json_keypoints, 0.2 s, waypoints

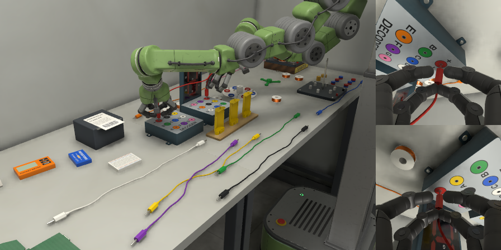R 434 292 85, 39 29 -87, -66 75 -5, 12, tips 18 -14 131, 18 14 130, -18 6 142, -18 -5 143. L 452 590 84, 29 -46 -84, 74 66 -11, 12, tips 18 14 131, 18 -14 130, -18 -6 144, -18 4 142. Base. Camera -281 1402 560, 54 -72 -43, -80 -60 0
{"right": {"points": [388.0, 256.7, 189.6, 445.0, 279.8, 85.4, 424.0, 303.4, 83.9], "thumb": [18.4, -13.7, 130.9], "index": [18.4, 13.9, 130.3], "middle": [-18.4, 5.6, 142.5], "ring": [-18.4, -5.3, 143.3]}, "left": {"points": [416.6, 644.9, 184.2, 463.3, 600.1, 81.9, 439.8, 578.9, 85.4], "thumb": [18.4, 13.9, 130.7], "index": [18.4, -13.9, 130.3], "middle": [-18.4, -6.2, 143.9], "ring": [-18.4, 4.5, 142.1]}, "base": [0.0, 0.0, 0.000]}

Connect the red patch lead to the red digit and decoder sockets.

{"right": {"points": [388.4, 257.5, 180.4, 444.8, 280.0, 75.8, 423.8, 303.6, 74.3], "thumb": [18.4, -14.2, 130.6], "index": [18.4, 13.6, 130.6], "middle": [-18.4, -1.3, 139.6], "ring": [-18.4, 8.4, 136.5]}, "left": {"points": [416.7, 644.8, 174.5, 463.2, 600.5, 71.8, 439.0, 578.8, 75.5], "thumb": [18.4, 14.4, 130.1], "index": [18.4, -14.1, 130.3], "middle": [-18.4, 12.1, 134.1], "ring": [-18.4, -1.6, 139.7]}, "base": [0.1, 0.7, 0.000]}
